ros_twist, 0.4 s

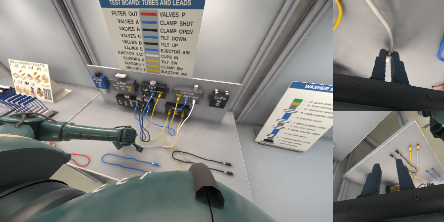R 261 -436 281, 19 34 -92, -88 47 -1, 28. L 364 340 28, 28 50 -82, -88 48 -1, 11. Base. Head 15 45. Camera 108 21 590, 68 18 -71, 26 -97 0

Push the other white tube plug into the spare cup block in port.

right_twist: {linear: {x: 0.000, y: 0.000, z: 0.000}, angular: {x: 0.00, y: 0.00, z: 0.00}}
right_gripper: {position: 0.028}
left_twist: {linear: {x: -0.082, y: -0.221, z: 0.126}, angular: {x: -0.10, y: 0.13, z: -0.80}}
left_gripper: {position: 0.000}
cmd_vel: {linear: {x: 0.000, y: 0.000}, angular: {z: 0.000}}
head: {pan: 0.00, tilt: 0.00}
